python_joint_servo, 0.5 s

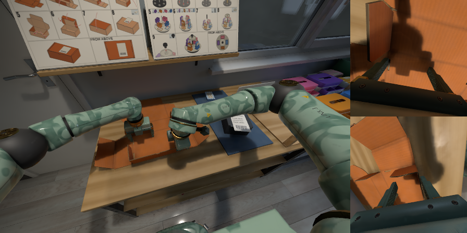R joints 93 32 -98 123 -151 101 153, 446 -98 87, 29 0 -96, -96 1 -29, 59. L joints 87 14 -95 71 106 -92 -92, 560 61 15, 1 0 -100, 2 -100 0, 100. Torso joints 252. Base. Head -14 46. Camera 180 -21 528, 68 -17 -72, -25 -97 0
right.servo_j([1.628, 0.563, -1.715, 2.141, -2.632, 1.763, 2.668])
right.gripper.move(0.059)
left.servo_j([1.519, 0.239, -1.662, 1.241, 1.854, -1.608, -1.603])
left.gripper.move(0.100)
torso.move(0.252)
base.move(0.000, 0.000, 0.000)
head.move(-0.249, 0.801)

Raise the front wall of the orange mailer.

right.servo_j([1.535, 0.295, -1.637, 1.795, -2.388, 1.784, 2.544])
right.gripper.move(0.018)
left.servo_j([1.509, 0.233, -1.668, 1.232, 1.848, -1.606, -1.615])
